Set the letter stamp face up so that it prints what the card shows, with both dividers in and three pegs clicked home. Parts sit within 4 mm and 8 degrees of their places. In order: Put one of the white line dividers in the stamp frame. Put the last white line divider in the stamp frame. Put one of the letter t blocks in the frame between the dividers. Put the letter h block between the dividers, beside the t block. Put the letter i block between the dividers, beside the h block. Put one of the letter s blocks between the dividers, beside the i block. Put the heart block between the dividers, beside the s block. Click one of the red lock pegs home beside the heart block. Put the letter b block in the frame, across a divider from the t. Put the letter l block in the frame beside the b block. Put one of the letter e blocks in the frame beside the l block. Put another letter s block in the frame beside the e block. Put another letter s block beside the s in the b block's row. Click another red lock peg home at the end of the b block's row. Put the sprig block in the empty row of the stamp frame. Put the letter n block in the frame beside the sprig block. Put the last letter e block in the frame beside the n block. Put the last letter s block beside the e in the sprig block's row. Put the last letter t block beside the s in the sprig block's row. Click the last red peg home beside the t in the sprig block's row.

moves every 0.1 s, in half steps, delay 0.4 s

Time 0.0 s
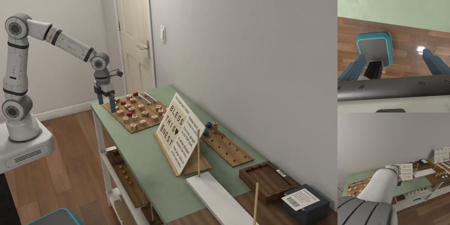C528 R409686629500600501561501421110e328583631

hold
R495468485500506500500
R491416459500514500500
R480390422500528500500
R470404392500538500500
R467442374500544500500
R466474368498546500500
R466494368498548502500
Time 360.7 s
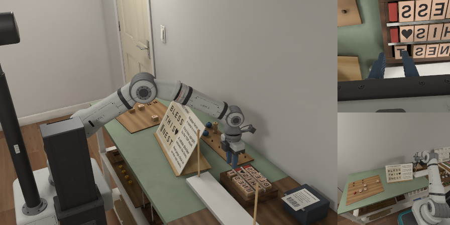C528 R548723558499600500542500409031e464628551

R500470547502494500500
R500488520
hold
hold
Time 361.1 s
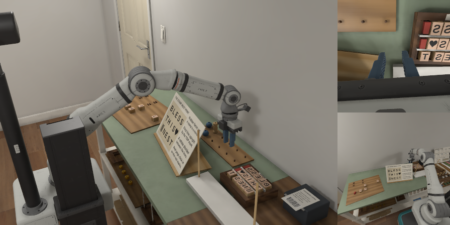C528 R548710580500600499551500414031e461626562

hold
B503500500
B513500500
B526500500
B538500501
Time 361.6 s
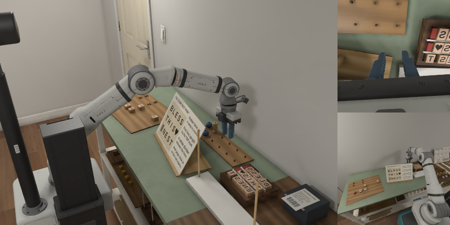C528 R548706586500600500553500415031e460626564

B546500501
B550500501
B548500501
B542500501
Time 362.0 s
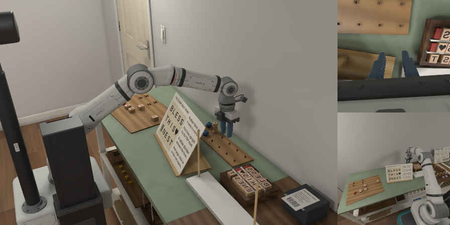C528 R546706590500600500553500415031e458626569

B532500502
R502500498 B519500502
hold
hold
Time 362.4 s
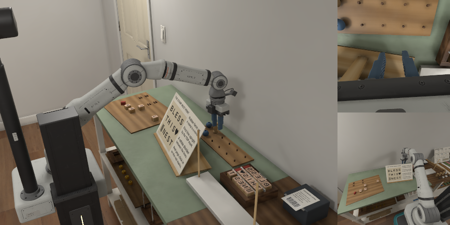C528 R538706608500600500553500415031e450626586

hold
hold
hold
hold
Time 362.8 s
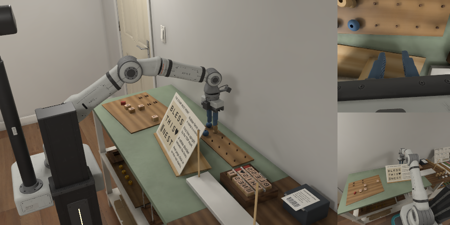C528 R534706616500600500553500415031e447626594

R490498526500496500500 B500500500
R480496556500492500500
R466492595500486500500
R460492617500482500500
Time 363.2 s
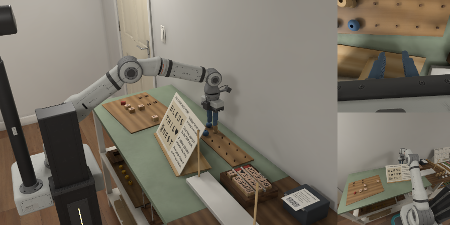C528 R534706616500600500553500415031e446626594

R456492630500480500500
R455492632500480500500
R450492631500480500500
R448494627500480500500
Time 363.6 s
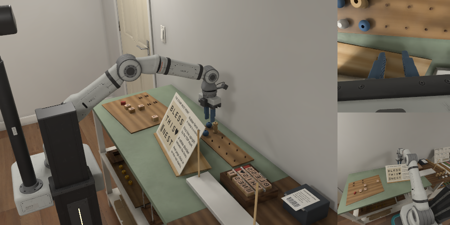C528 R531706626500600500557500418031e444625599

R441498622500480500500
R436502617502482500500
R426508611502482500500
R419512604500480500500
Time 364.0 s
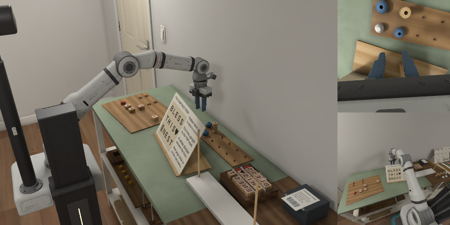C528 R521704652500600500568500427031e440626612

R409516596500480500500
R402516589500480502500
R395518584502480502500
R391520583500480500500
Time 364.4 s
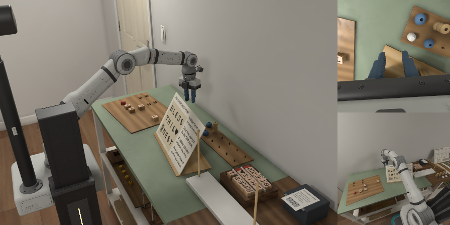C528 R508704676500600500577500436031e434627623

R389524581500480500500
R386524579500480500500
R388522577502480502500
R386520577500480502500
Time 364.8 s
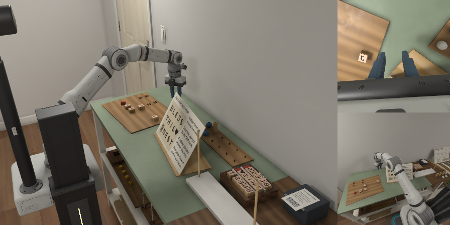C528 R489708695500600500586500448031e425625632

R386520577500480500500
R386520577500480500500
R386518575500480500500
R388518575500482502500
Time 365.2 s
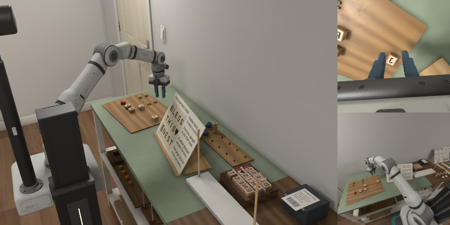C528 R466713711500600500592500461031e414623641

R388516577502482502500
R386512579502480500500
R386514579500480500500
R392522576500480500500
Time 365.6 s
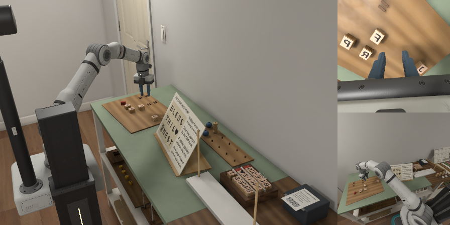C528 R443717727500600499597499474031e403626649

R414536562500484502500
R439540544500490500500
R469538522500496500500
R489530508502498500500
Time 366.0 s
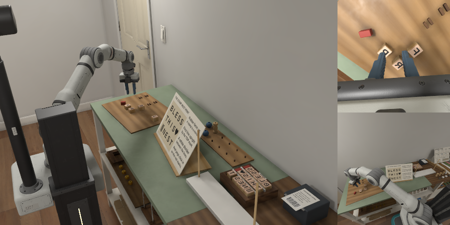C528 R420720743500600500599499487031e393633659

R502518500
hold
hold
hold
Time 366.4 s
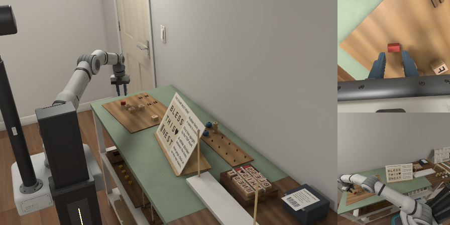C528 R407727752501600499600499495031e386643665

hold
R500498500
R500498500
R500496500
